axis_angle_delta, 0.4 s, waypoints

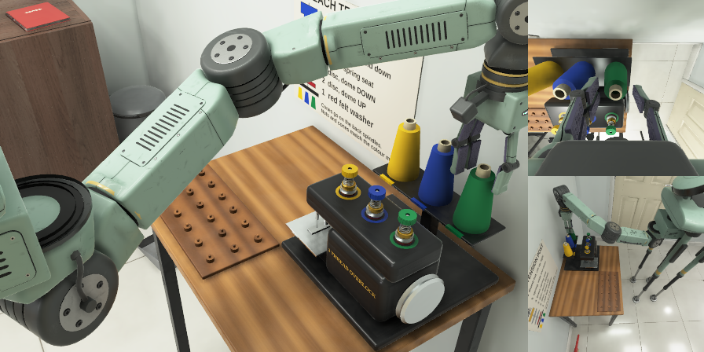R 827 -101 224, 0 0 -100, -2 -100 0, 55. Base. Camera 220 -506 715, 40 70 -59, 85 -52 -3

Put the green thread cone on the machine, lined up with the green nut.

position: -7.0 0.1 4.2; rotation: -0.02 -0.98 0.18 0.2; gripper: 9.0
base: 0.0 0.0 0.0
